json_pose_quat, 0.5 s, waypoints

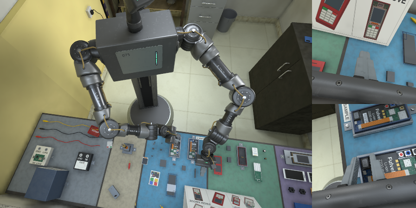R 455 165 32, 19 58 -79, 95 -31 0, 25. L 696 247 85, 68 -23 -70, -32 -95 0, 0. Base. Camera 644 2 1113, -40 5 -91, 17 98 -3
{"right": {"position": [0.455, 0.165, 0.032], "rotation": [0.191, -0.767, -0.554, -0.262], "gripper": 0.025}, "left": {"position": [0.696, 0.247, 0.085], "rotation": [0.063, 0.910, -0.148, 0.383], "gripper": 0.000}, "base": [0.000, 0.000, 0.000]}

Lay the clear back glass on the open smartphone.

{"right": {"position": [0.455, 0.164, 0.040], "rotation": [0.191, -0.767, -0.553, -0.262], "gripper": 0.020}, "left": {"position": [0.694, 0.217, 0.084], "gripper": 0.040}}
